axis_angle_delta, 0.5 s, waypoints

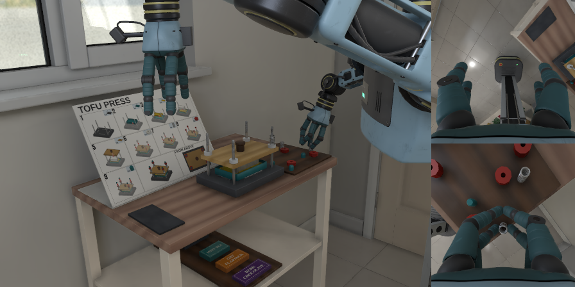R 164 -614 40, 38 8 -92, 22 -98 0, 0, tips 19 -6 131, 19 7 131, -19 14 131, -19 -14 131. L 495 86 347, 0 0 -100, 0 -100 0, 112, tips 19 66 131, 19 -66 131, -19 -66 131, -19 66 131. Base. Camera 335 778 489, 11 -95 -31, -99 -10 -3

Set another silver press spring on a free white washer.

right position: 2.0 1.4 5.0; rotation: 0.01 0.01 -1.00 7.3; thumb: 0.0 0.2 0.0; index: 0.0 -0.3 -0.1; middle: 0.0 -0.7 -0.2; ring: 0.0 0.6 -0.2
left position: 0.0 0.0 0.0
base: 0.0 0.0 0.0
